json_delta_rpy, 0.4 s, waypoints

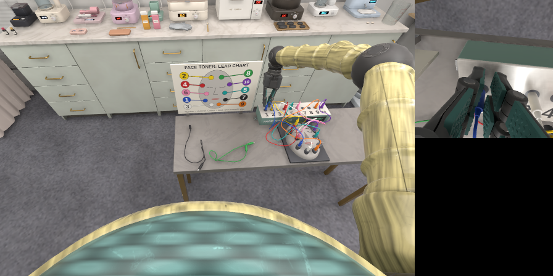R 892 -315 94, -33 6 -94, -15 -99 -1, 11. Base. Camera 123 0 809, 60 0 -80, 0 -100 0

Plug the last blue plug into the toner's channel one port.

{"arm": {"position": {"x": 0.5, "y": -1.4, "z": -12.8}, "rotation": {"roll": -0.1, "pitch": -0.4, "yaw": 0.0}, "grip": 0.02}}
